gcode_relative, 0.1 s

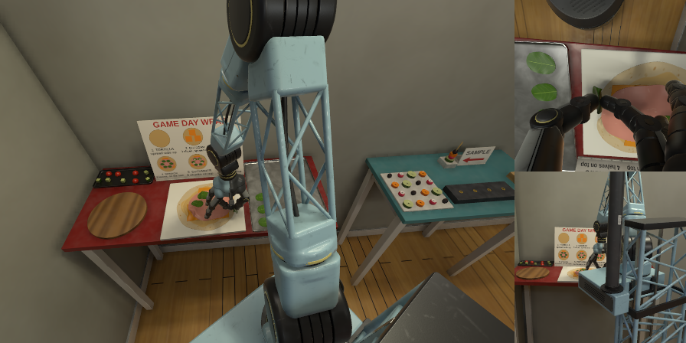R 510 -111 84, -1 -3 -100, 51 86 -3, 0, tips 0 -14 176, 30 101 174, 0 10 177, -30 99 174. Base. Camera 5 154 839, 56 -43 -71, -60 -80 0

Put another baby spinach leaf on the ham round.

G91 G1 X16.2 Y18.2 Z0.2 A0.0 B-0.1 C-0.1 S0.0
M100 (index) 0.0 -1.3 0.6
